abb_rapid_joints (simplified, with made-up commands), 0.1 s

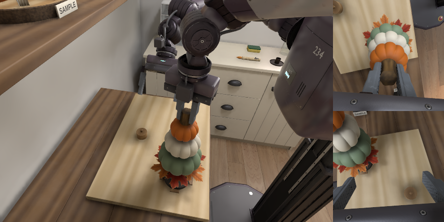R joints 103 48 -102 106 -46 21 -104, 511 -39 251, 10 64 -77, 99 -15 0, 110. L joints 145 28 -126 116 -63 39 -120, 419 116 308, 0 0 -100, -93 38 0, 23. Torso joints 766. Camera 445 497 649, 5 -75 -66, -99 -11 5
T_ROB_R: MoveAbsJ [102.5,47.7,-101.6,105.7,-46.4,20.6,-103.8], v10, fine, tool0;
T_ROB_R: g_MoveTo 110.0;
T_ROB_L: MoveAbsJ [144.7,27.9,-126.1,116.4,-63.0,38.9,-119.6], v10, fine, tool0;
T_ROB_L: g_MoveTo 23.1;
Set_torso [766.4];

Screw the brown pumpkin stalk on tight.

T_ROB_L: MoveAbsJ [146.3,27.1,-128.1,116.7,-60.7,39.7,-146.5], v80, fine, tool0;
T_ROB_L: g_MoveTo 36.1;
